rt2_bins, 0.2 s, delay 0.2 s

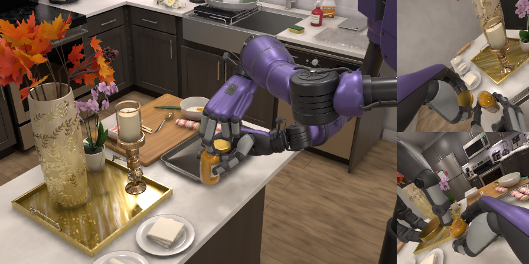R 695 -249 140, 83 39 -39, 43 -90 1, 64, tips 25 34 218, 41 123 219, 11 126 220, -18 75 98, -39 73 89. L 667 -191 258, 0 1 -100, -77 -64 0, 59, tips 27 -39 217, 41 -124 219, 10 -124 219, -17 -75 98, -39 -73 89. Camera 925 1186 1149, -11 -85 -52, -99 14 -1

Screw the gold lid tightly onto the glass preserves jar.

0 122 139 109 129 129 132 180 128 128 128 128 128 128 128 128 128 128 128 128 128 128 128 128 128 112 128 128 128 188 128 128 128 128 128 128 128 128 128 128 128 128 128 128 128
